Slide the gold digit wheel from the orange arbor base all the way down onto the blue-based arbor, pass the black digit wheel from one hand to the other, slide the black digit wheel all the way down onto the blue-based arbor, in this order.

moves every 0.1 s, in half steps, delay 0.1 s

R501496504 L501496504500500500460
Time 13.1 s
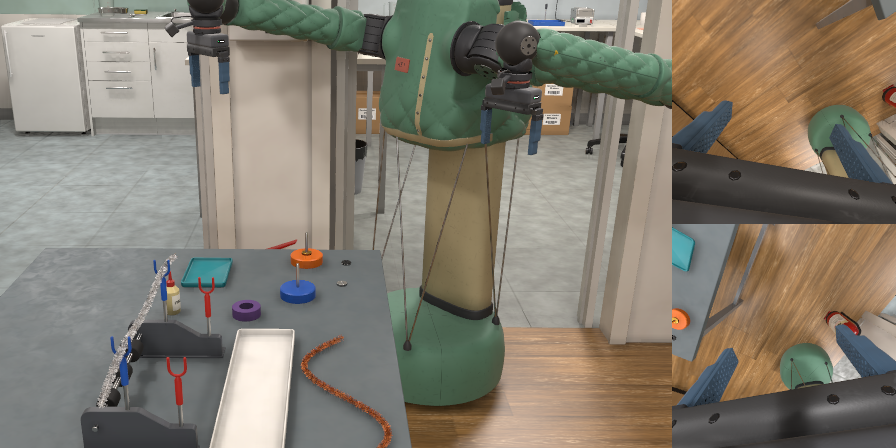C520 R424580695500600500433500574110e414539821 L591599639500600500433500574110e703573691

L493506505500504500460
L483522505500510502460
L466544505500518502460
L451566508499524504462
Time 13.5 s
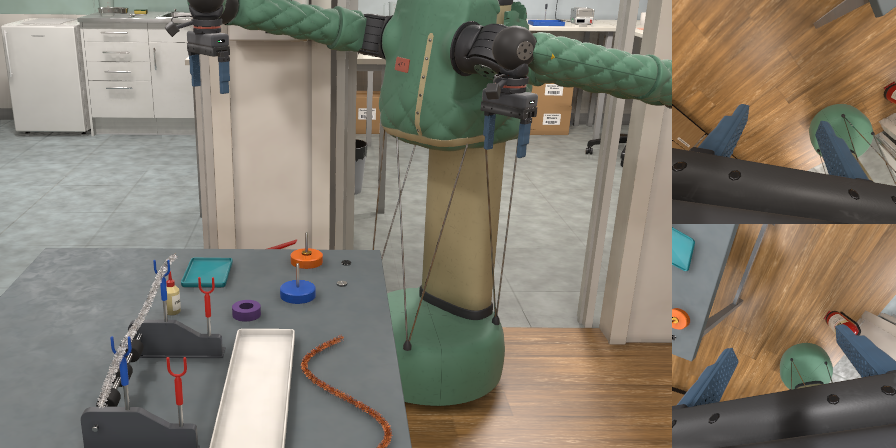C520 R424580695500600500433500574110e414539821 L587605640499600500438500579057e702572689

L439578508499530504500
R499498504 L433582509499534506500
Re508506483 L423580507499536506500e441448457
L416574503499538506500
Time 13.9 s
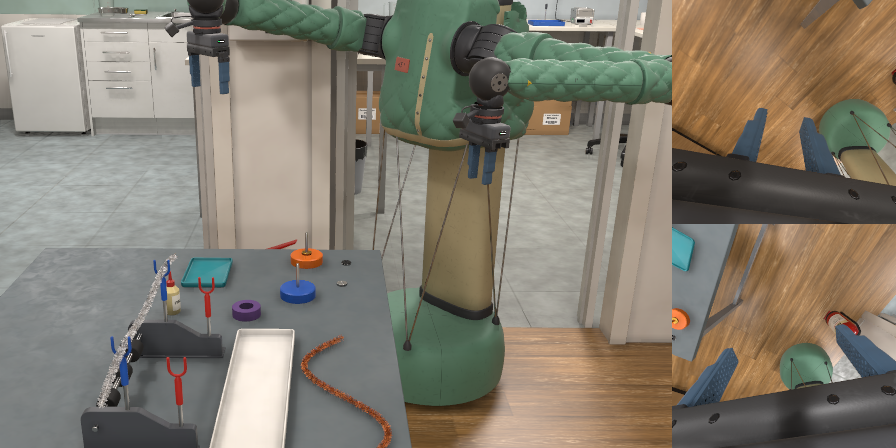C520 R424580695500600500433500574110e414539821 L574622641497600501457498590038e695567684

L404566499498542508500e407406444
L403556496501540506500e395404444
L402540492501538506500e384408447
L394530490498540508500e366410448
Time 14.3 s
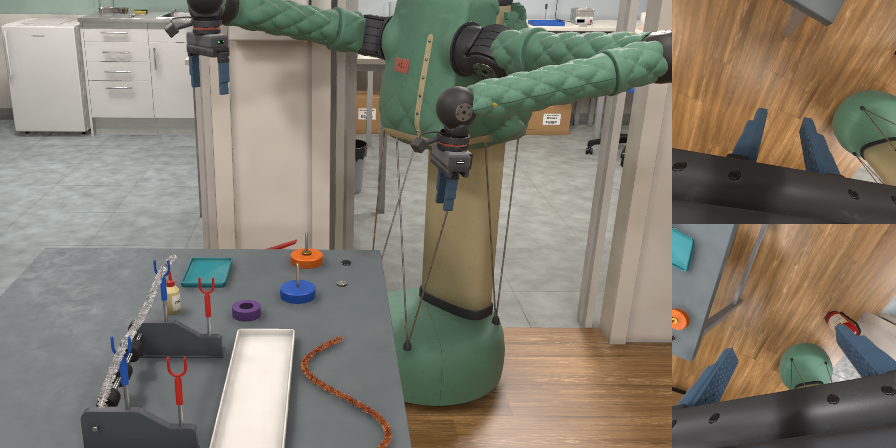C520 R424580695500600500433500574110e414539821 L553635639493600503486496599038e675548673

R501498504 L393518486498538508500e362424455
L389506483499538506500e353426461
L388498481499536506500e352440467
L386486480499534506500e354446476
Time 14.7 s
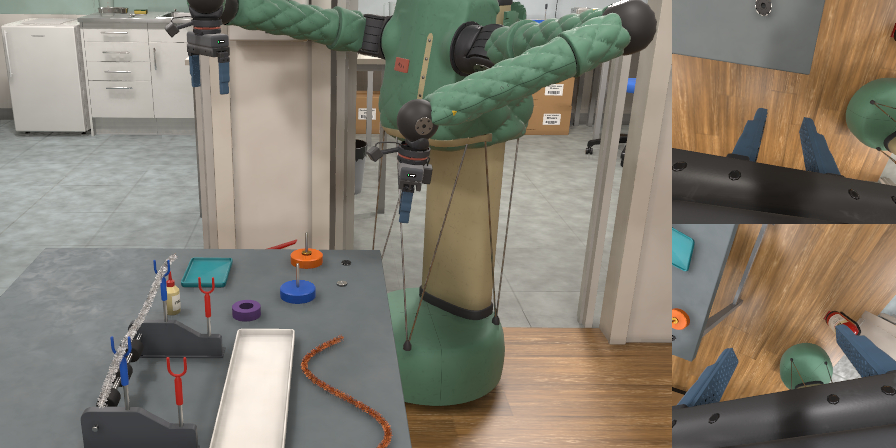C520 R424580695500600500433500574110e414539821 L530638635490599504513497599038e649533666

L388484479501534506500e359460483
L390480477499534506500e359468489
L390482477499534506500e366492488
L392480480498534508500e380514487
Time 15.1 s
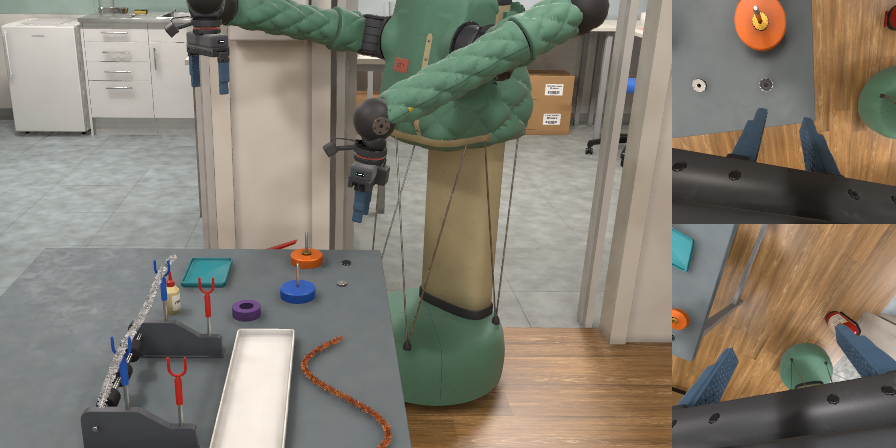C520 R424580695500600500433500574110e414539821 L507635629488599507537498593038e623525664

L396484480499532506500
L410484481499528506500
L429486487499522504500
L453488492499514504500
